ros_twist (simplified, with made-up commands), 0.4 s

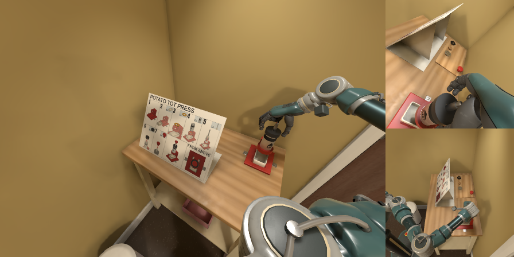R 200 -607 192, -1 0 -100, 98 19 -1, 69, tips 15 5 124, 23 89 126, 6 89 126, -10 40 66, -21 39 59. Base. Camera 112 -64 563, 57 -52 -64, -68 -73 0

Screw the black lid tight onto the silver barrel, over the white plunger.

twist: {linear: {x: -0.001, y: -0.001, z: 0.001}, angular: {x: 0.00, y: 0.00, z: 0.00}}
gripper: {position: 0.056}
thumb: {thumb_x: 0.002, thumb_y: 0.009, thumb_z: 0.000}
index: {index_x: 0.000, index_y: -0.014, index_z: 0.000}
middle: {middle_x: 0.001, middle_y: -0.017, middle_z: 0.000}
ring: {ring_x: 0.000, ring_y: 0.000, ring_z: 0.000}
little: {little_x: 0.000, little_y: 0.000, little_z: 0.000}
cmd_vel: {linear: {x: 0.000, y: 0.000}, angular: {z: 0.000}}
